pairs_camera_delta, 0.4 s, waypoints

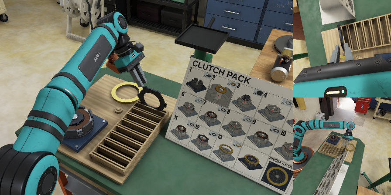R -18 -58 962, 44 82 37, -50 57 -65, 16. Base. Camera 1629, -1 -76 -65

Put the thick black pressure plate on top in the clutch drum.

position x=+12 y=+21 z=+10 rotation rx=+0.0 ry=+0.1 rz=-0.1
